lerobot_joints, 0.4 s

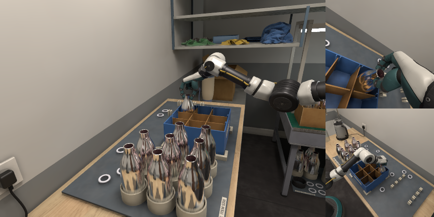R joints 53 42 58 23 -70 5, 585 -634 1102, 13 -7 -99, 88 -46 15, 26, tips 15 27 124, 24 67 125, 7 69 125, -10 40 63, -21 39 57. Torso joints 405. Base. Camera 607 330 1409, 11 -93 -36, -99 -9 -5
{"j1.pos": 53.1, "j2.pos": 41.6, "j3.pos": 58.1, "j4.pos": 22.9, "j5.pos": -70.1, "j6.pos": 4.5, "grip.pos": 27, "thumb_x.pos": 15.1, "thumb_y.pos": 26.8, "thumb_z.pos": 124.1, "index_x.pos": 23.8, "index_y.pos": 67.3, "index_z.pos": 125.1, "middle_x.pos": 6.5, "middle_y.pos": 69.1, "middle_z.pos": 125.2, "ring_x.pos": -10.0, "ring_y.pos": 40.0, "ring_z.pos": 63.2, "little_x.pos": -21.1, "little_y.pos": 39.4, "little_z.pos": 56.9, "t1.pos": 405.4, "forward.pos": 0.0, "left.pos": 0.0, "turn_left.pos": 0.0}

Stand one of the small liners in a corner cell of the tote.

{"j1.pos": 57.2, "j2.pos": 41.6, "j3.pos": 58.3, "j4.pos": 21.7, "j5.pos": -73.9, "j6.pos": 3.6, "grip.pos": 12, "thumb_x.pos": 16.8, "thumb_y.pos": 45.3, "thumb_z.pos": 118.5, "index_x.pos": 22.6, "index_y.pos": 58.6, "index_z.pos": 122.5, "middle_x.pos": 6.2, "middle_y.pos": 59.2, "middle_z.pos": 122.1, "ring_x.pos": -9.9, "ring_y.pos": 40.0, "ring_z.pos": 59.3, "little_x.pos": -20.9, "little_y.pos": 39.7, "little_z.pos": 54.0, "t1.pos": 405.5, "forward.pos": -0.2, "left.pos": -0.2, "turn_left.pos": 0.0}
